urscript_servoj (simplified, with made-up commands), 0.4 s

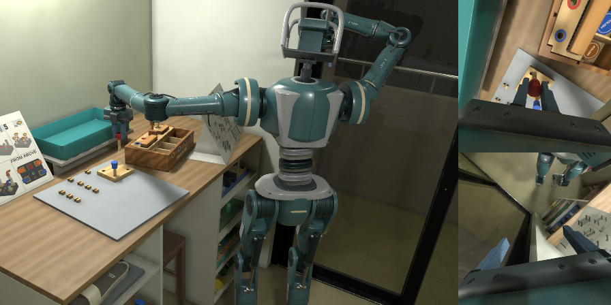R joints -21 142 60 103 -37 98 -145, 329 -172 472, 0 1 -100, -33 94 0, 110. L joints 98 103 -99 75 -92 88 -49, 259 694 157, 0 1 -100, -36 -93 -1, 24. Torso joints 490. Base. Camera -1376 524 869, 89 -17 -43, -15 -99 7
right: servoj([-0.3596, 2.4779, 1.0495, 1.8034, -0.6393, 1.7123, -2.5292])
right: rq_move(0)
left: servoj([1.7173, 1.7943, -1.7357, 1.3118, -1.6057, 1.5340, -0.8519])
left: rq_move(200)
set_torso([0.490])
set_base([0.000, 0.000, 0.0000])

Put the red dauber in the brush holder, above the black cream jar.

left: servoj([1.6995, 1.6212, -1.6588, 1.3632, -1.5960, 1.6110, -0.5731])
left: rq_move(255)
